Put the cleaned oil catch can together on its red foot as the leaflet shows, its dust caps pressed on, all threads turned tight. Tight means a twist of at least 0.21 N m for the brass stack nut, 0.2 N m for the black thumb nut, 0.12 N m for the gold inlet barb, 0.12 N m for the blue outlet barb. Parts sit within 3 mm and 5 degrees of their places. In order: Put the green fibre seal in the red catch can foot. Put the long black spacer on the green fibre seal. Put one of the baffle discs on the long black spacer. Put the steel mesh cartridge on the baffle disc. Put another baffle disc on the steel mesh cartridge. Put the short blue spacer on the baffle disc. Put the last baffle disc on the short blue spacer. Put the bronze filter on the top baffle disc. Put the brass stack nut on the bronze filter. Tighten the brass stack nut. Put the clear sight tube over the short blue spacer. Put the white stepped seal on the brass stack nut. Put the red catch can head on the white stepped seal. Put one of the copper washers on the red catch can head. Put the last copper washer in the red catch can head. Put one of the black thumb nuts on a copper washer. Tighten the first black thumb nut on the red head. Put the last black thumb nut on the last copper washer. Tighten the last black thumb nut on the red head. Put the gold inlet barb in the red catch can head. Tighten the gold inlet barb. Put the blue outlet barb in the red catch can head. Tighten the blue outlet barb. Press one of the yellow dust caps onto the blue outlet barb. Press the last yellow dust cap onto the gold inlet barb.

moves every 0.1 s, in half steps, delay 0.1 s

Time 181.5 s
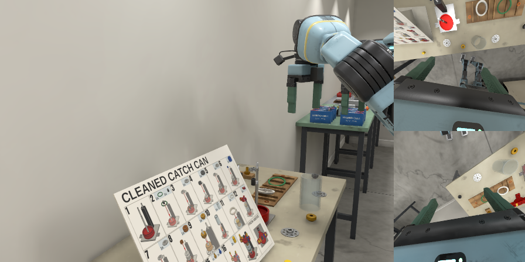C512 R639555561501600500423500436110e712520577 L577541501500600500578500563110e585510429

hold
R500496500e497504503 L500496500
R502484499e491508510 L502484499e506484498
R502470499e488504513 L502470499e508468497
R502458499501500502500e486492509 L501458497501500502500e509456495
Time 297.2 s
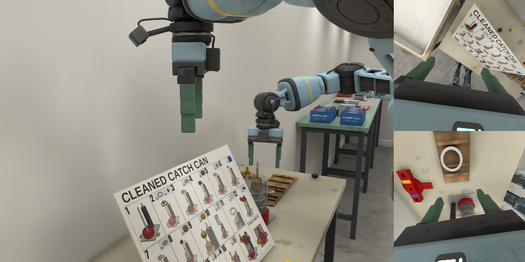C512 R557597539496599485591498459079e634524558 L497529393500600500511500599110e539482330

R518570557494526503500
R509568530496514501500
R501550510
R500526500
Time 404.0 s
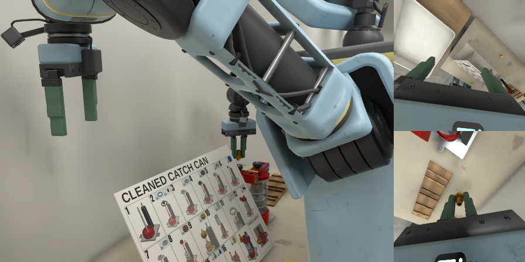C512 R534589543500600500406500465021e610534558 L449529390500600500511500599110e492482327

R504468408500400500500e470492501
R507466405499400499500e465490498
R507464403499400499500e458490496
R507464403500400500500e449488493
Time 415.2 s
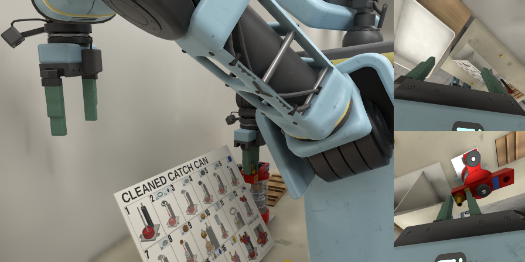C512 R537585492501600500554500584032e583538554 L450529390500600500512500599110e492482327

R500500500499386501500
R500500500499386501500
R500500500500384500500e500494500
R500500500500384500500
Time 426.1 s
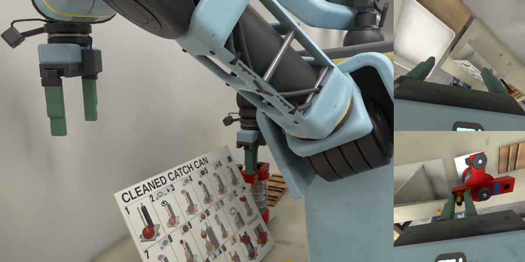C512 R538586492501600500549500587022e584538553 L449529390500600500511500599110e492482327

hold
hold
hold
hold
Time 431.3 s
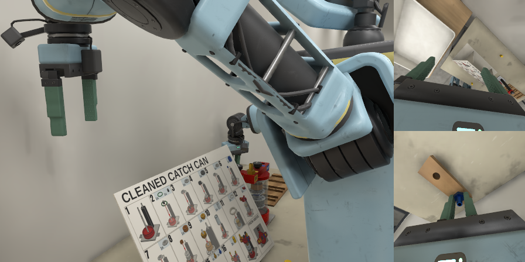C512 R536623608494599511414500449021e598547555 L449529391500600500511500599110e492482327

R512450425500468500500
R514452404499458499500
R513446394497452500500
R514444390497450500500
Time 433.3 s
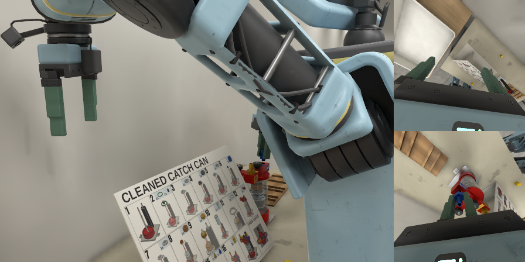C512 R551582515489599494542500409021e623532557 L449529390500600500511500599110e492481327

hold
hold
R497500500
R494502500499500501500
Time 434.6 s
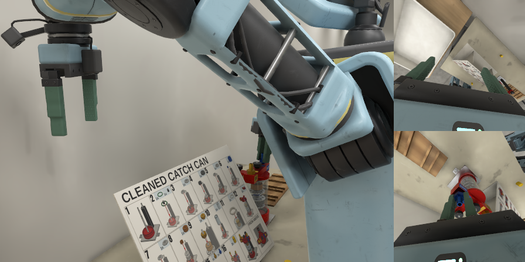C512 R550584515488599494541499409021e623533557 L450529390500600500511500599110e492481327

R499502501500576500500
R499502501500596500500e486498502
R499502501500602500500
R499502501500606500500
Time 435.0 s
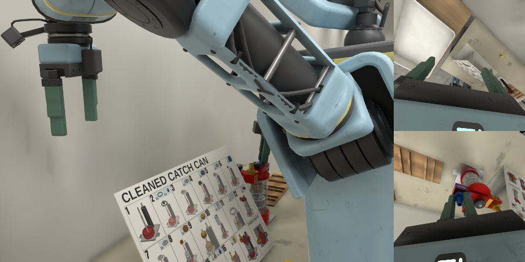C512 R550584515487599500498500400021e622533558 L450529390500600500511500599110e492481327

R499502501500608500500
R500502500500608500500
R500502500500608500500e460502502
R499502499500610500500
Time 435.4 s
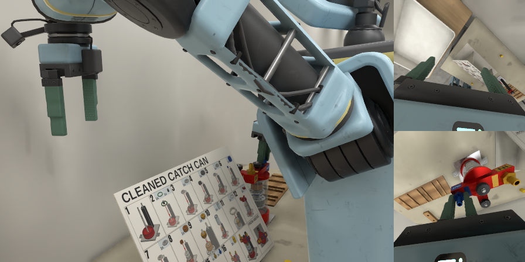C512 R550584515491599509428500430021e616534558 L450529390500600500511500599110e492482327

R499502499500614500500
R499502499500616500500
R499502499500618500500e473502498
R499502499500620500500
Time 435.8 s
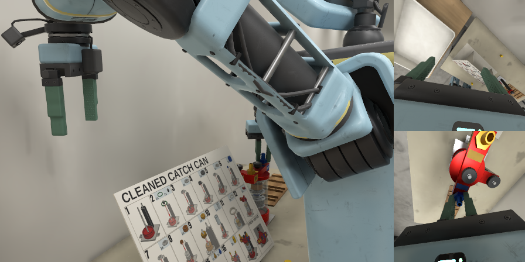C512 R551584515501599513400501506021e608535558 L450529391500600500512500599110e492482327

R499502499500622500500
R499502499500620500500
R497502500500622500500e501500501
R497502500500622500500
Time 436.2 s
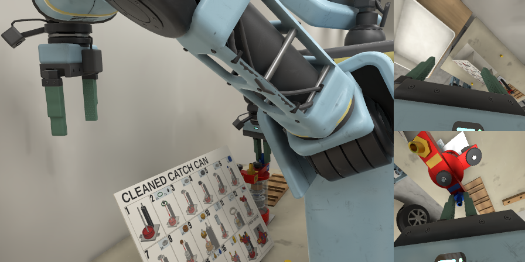C512 R551584515512599508441501581021e606536558 L450529390500600500511500599110e492481327

R497502500500622500500
R497502500500624500500
R497502500500622500500
R497502500500622500500e528492501
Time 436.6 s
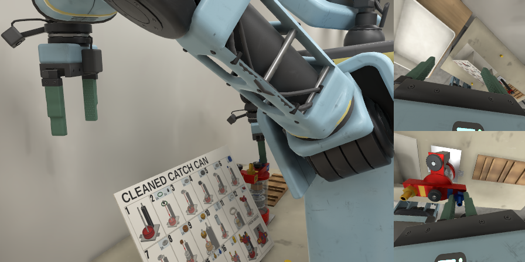C512 R551584515514599497515501599021e609536558 L450529390500600500511500599110e492482327

R497502500501622499500
R496502501501622499500
R496502501500622500500
R496502501500620500500
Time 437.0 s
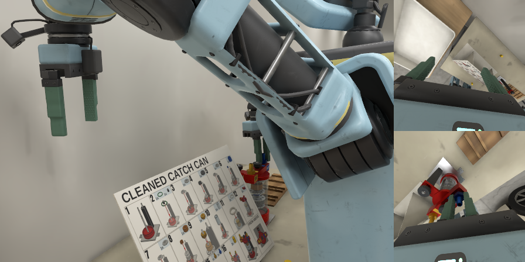C512 R551585514507599488586500551021e615535558 L450529390500600500511500599110e492482327

R496502501501608499500
R499502501501580499511
R499502501503506500500e499494499
R499502501506432500500e479496501
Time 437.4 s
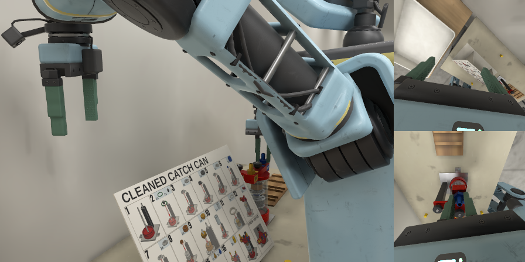C512 R550585514497599486596499472021e621535558 L450529390500600500511500599110e492482327

R499502501507392499500
R499502501508380500500
R499502501508378503500
R500500500506378503500
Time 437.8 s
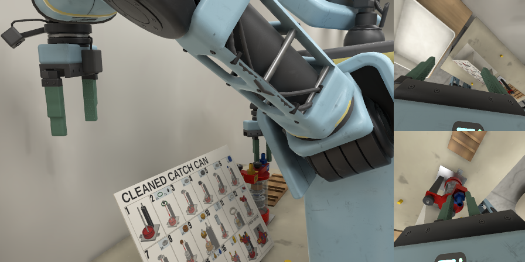C512 R550585515503599490595500530032e616535558 L449529390500600500511500599110e492482327

R500500500504378504500e484496501
R500500500503378506500
R500500500503380506500
R500500500501380507500
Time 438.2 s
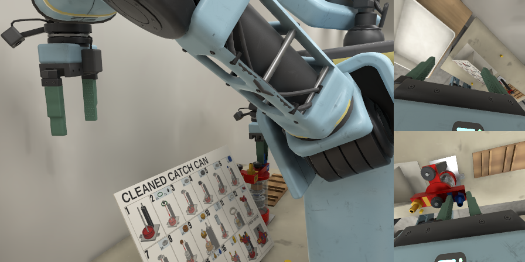C512 R550585515505600498535500594032e612535558 L450529390500600500511500599110e492482327

R500500500498380507500
R501500501498384504500e511494500
R500502500500384503500
R500500500499384501500
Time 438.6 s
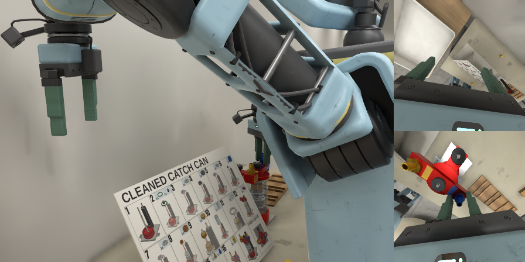C512 R550585515501600500451501587032e614535558 L450529390500600500511500599110e492482327

R500500500500386500500
R500500500500384500500
R500500500500384500500e500496500
R500500500500384500500
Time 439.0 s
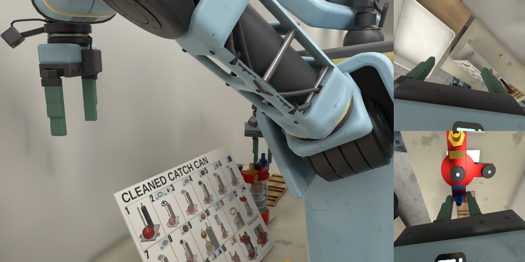C512 R550585515500600500402500521032e614535558 L449529390500600500511500599110e492482327

R500500500500384500500
R500500500500386500500
R500500500500386500500
R500500500501386499500e497494500
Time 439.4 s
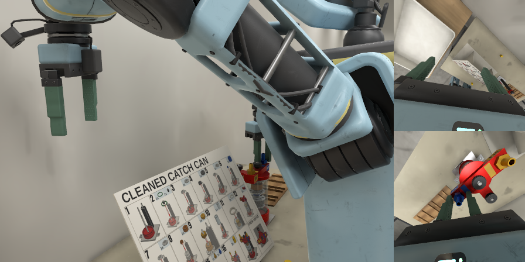C512 R550585515500600500420500440032e614535558 L449529390500600500511500599110e492482327

R500500500501388499500
R499500501500390500500
R500502500500440500486
R500500500500524500500
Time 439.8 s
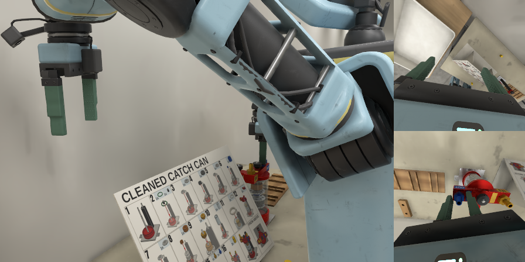C512 R550585515500600500490500400032e614534558 L449529390500600500511500599110e492481327

R500500500500584500500
R500500500500608500500
R500500500500616500500e499496501
R500500500500616500493
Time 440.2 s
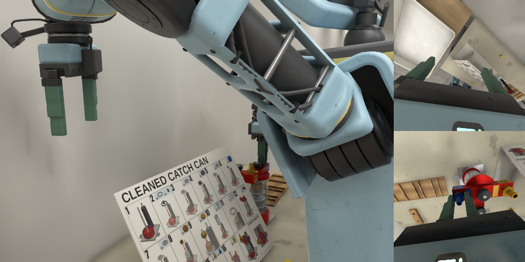C512 R550585515500600500459500409024e614535558 L449529390500600500511500599110e492481327

R499500499500616500504
R499500499500616500500
R499500499500616500500
R499500499500616500500e497496500
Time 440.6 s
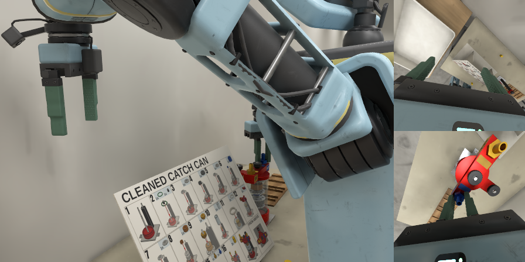C512 R550585515500600500404500471024e614535558 L450529391500600500512500599110e492482327

R497500497500616500500
R497500497500616500500
R497500497500616500500
R496500498499616501500
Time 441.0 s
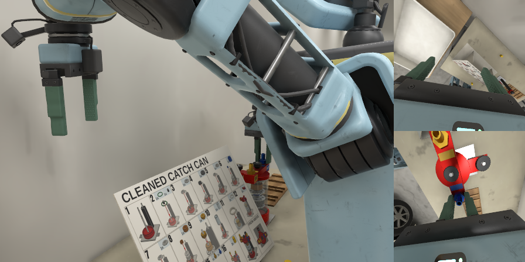C512 R551585515501600500421500561024e614535558 L450529391500600500512500599110e492482327

R496500498499616501500e500496500
R496500498500616500500
R494500500500616500500
R494500500501616501500
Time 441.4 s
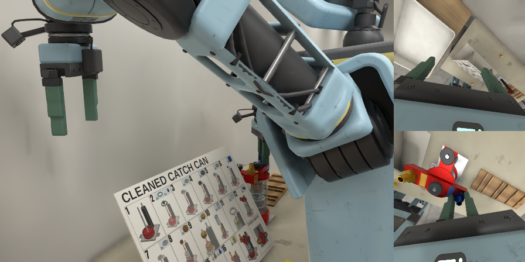C512 R551585515501600500494500600024e614535558 L450529390500600500511500599110e492482327

R494500500501616501500
R496500501501616501500e501496499
R496500501501616501500
R496500501501614501500
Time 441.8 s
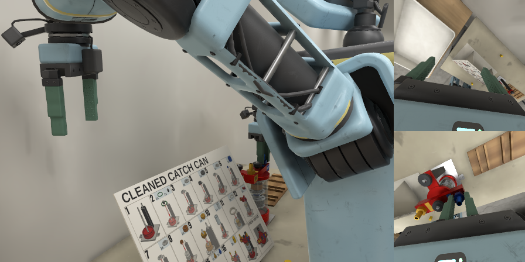C512 R551585514501600499571500570024e614535558 L450529390500600500511500599110e492482327

R496500501501616501500
R497500503500612500500
R497500503500610500500
R497500503500584500500e499496501
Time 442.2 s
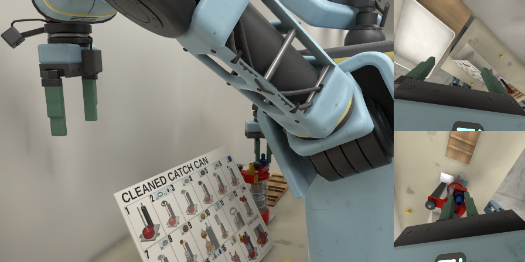C512 R551585514500600500600500504024e614536558 L450529390500600500511500599110e492481327

R497500503501542499500
hold
hold
hold
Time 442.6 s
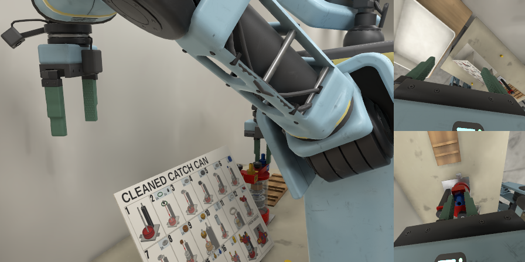C512 R550585514501600500590499457024e614535558 L450529390500600500511500599110e492482327

R500500500500500500500
hold
hold
hold
R499500501500456500510
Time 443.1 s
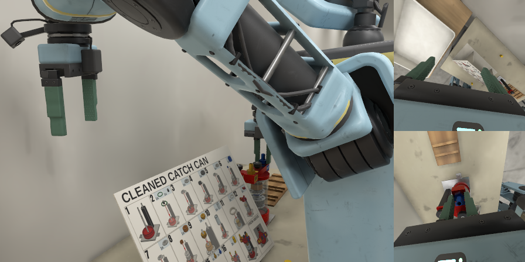C512 R550585514501600500590499457024e614535558 L449529390500600500511500599110e492482327

R499500501500412500508
R499500501500392500500
R499500501500388500500
R500500500500386500500
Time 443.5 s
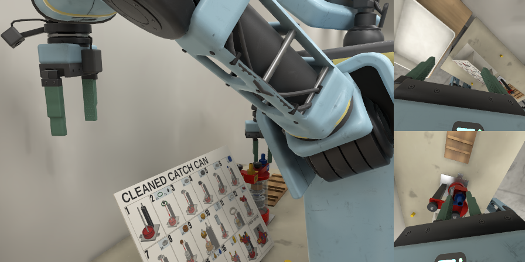C512 R550585515501600500600499506032e614536558 L449529390500600500511500599110e492482327

R500500500500384500500e501494501
R500500500500382500500
R500498500500384500500
R500500500500386500500
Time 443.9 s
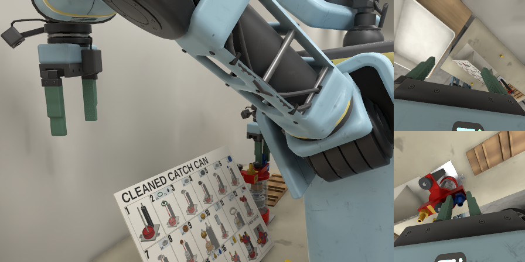C512 R550585515501600500561500579032e614535558 L449529390500600500511500599110e492482327

R500500500500386500500
R500500500500384500500e500494500
R500500500500384500500
R500500500500384500500
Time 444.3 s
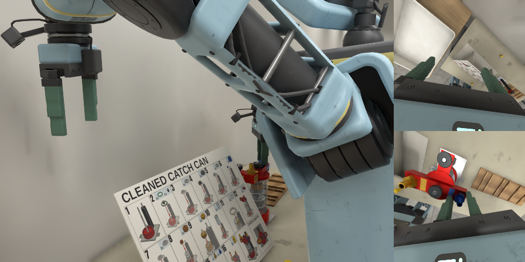C512 R550585515501600500481500598032e614535558 L450529390500600500512500599110e492482327

R500500500500384500500
R500500500500386500500
R500500500500386500500
R500500500500384500500e503494500
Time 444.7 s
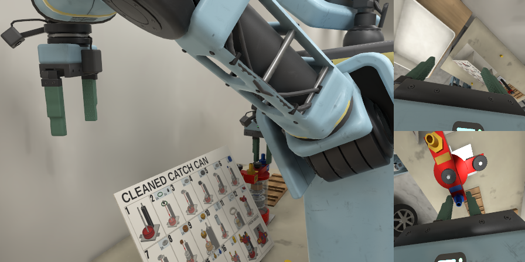C512 R550585515500600500414500550032e614535558 L449529390500600500511500599110e492482327

R501500501500384500500
R500500500500386500500
R500502500499384499500
R500500500500384500500
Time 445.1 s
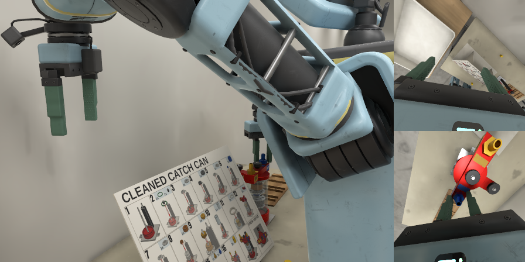C512 R550585515500600500405500468032e614535558 L450529390500600500511500599110e492481327

R500500500500384500500e499494501
R500500500500386500500
R500500500500390500500
R500498500500408500486
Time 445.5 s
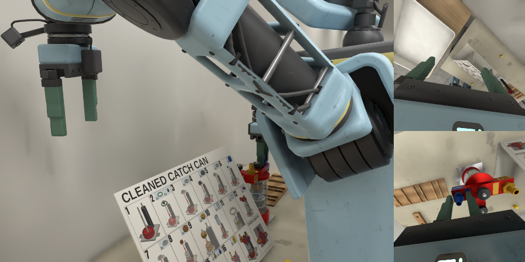C512 R550585515500600499461500408032e614534558 L449529390500600500511500599110e491482327

R500500500500480500500
R500500500500558500500
R500500500500600500500
R500500500500614500500e500496500
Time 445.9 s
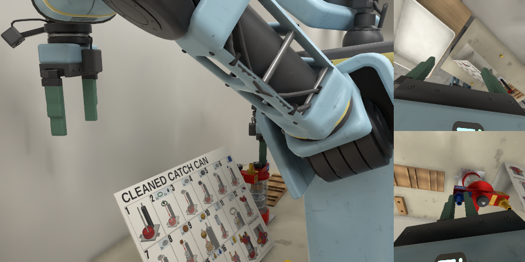C512 R550585515500600499478499402021e614535558 L450529390500600500512500599110e492482327

R500500500500616500500
R500500497500614500500
R500500497500616500500
R500500497499616499500
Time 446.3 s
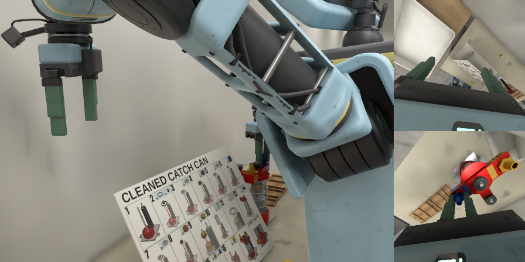C512 R550585515500600500413500451021e615535558 L450529391500600500511500599110e492482327

R499500499499616499500e497496500
R497500497500614500500
R497500497500614500500
R497500497500614500500
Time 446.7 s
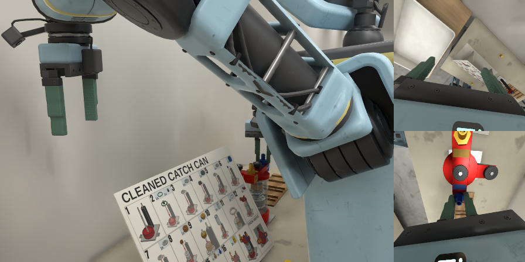C512 R551585515501600500406501534021e614535558 L450529390500600500512500599110e492482327

R496500498499616501500
R496500498499616501500e500496500
R496500498501616501500
R496500498501616501500
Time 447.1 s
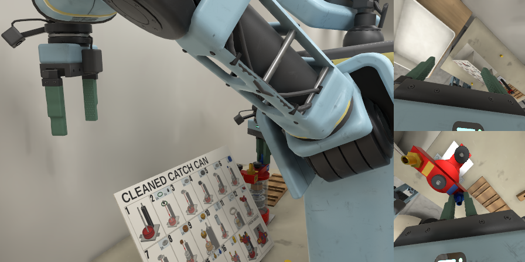C512 R551585515501600499463501593021e614535558 L450529390500600500512500599110e492482327

R494500500501616501500
R494500500500616500500
R494500500501616501500
R496500501501616501500e499494499
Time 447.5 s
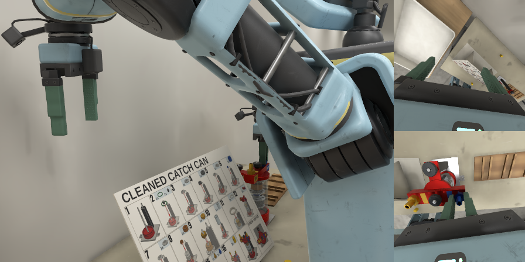C512 R551585515501600500546500589021e614536558 L450529390500600500512500599110e492482327

R496500501501616501500
R496500501501616501500
R497500503500614500500
R497500503500612500500
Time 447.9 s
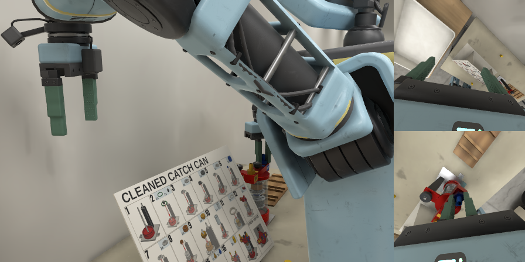C512 R551585514501600500594499535021e614535558 L450529390500600500511500599110e492482327

R497500503501594501511
R497500503501520501500
R499500501500442500500e500494500
R500500500500398500500
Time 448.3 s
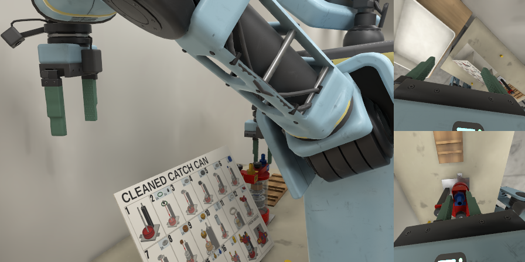C512 R550585515500600500596500470032e614536558 L449529390500600500511500599110e492482327

R500498500500386500500
R500500500500384500500
R500500500500384500500
R500500500500384500500e499494501
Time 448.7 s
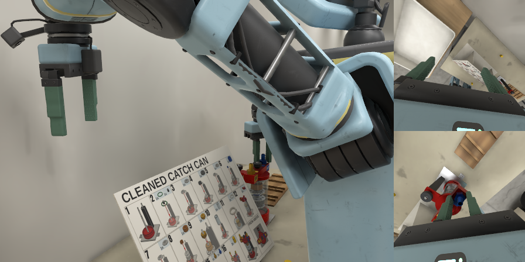C512 R550585515500600499588500547032e614536558 L449529390500600500511500599110e492482327

R500500500500384500500
R500500500500384500500
R500500500501384501500
R500500500500384500500
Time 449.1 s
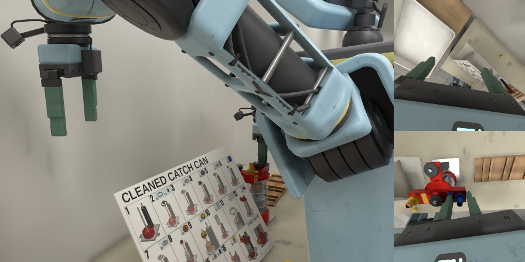C512 R550585515501600500523500597032e614535558 L449529390500600500511500599110e492482327

R500500500500384500500e500494500
R500500500500384500500
R500500500500384500500
R500500500500384500500
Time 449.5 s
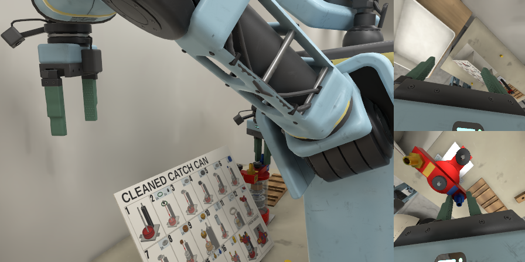C512 R550585515500600500451500587032e614535558 L450529390500600500512500599110e492482327

R500500500500384500500
R500500500500386500500
R500500500500384500500e500494500
R500500500500384500500
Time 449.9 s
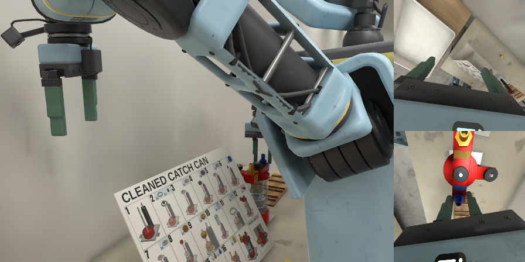C512 R550585515500600500401500511032e614535558 L449529390500600500511500599110e492482327

R500500500500384500500
R500500500500384500500
R500500500500384500500
R500500500500386500500e500494500
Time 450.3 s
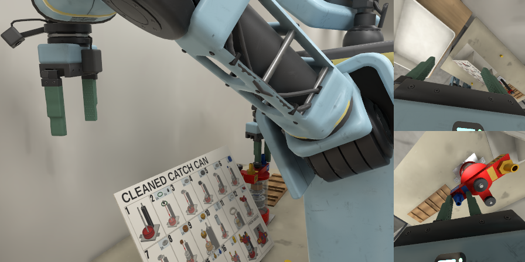C512 R550585515500600500427500432032e614535558 L449529390500600500511500599110e492482327

R500500500500388500500
R500500500500400500500
R501500501501438499500
R500500500
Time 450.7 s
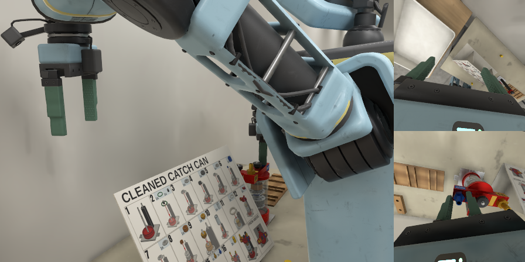C512 R550585515500600499498499400032e614535558 L449529390500600500511500599110e492482327

R500500500500496500500
hold
hold
R500500500500520500484
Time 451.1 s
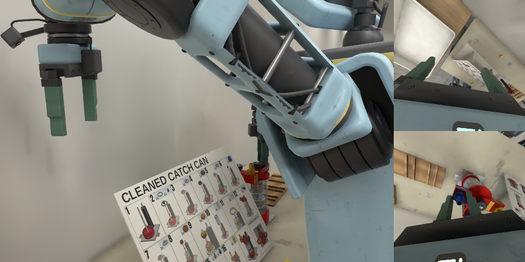C512 R550585515501600500509500400032e614535558 L449529390500600500511500599110e492482327

R500500500500544500500
R500500500500574500500
R500500500500598500500
R500500500500610500500e500496500
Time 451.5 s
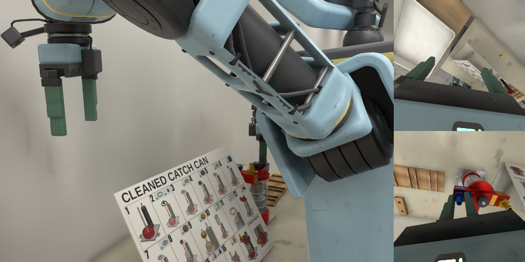C512 R550585515501600500478500402023e614535558 L449529390500600500511500599110e492482327

R500500500500614500493
R499500499500614500500
R499500499500612500500
R499500499500612500500
